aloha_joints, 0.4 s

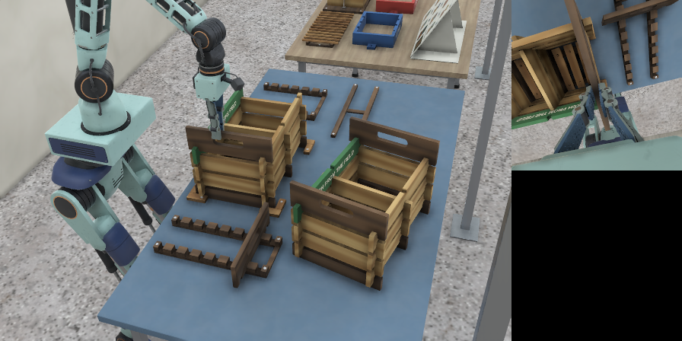R joints -31 9 -36 117 5 57 -9, 413 -20 1052, -2 -1 -100, 2 -100 1, 11. Torso joints 373. Base. Camera 1044 -1219 1944, -32 72 -61, 93 35 -7
[-0.542, 0.159, -0.635, 2.037, 0.094, 0.999, -0.155, 0.08, 0.373, 0.000, 0.000, 0.000]

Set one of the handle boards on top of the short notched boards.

[-0.539, 0.166, -0.633, 2.044, 0.100, 0.986, -0.160, 0.00, 0.373, 0.000, 0.000, 0.000]
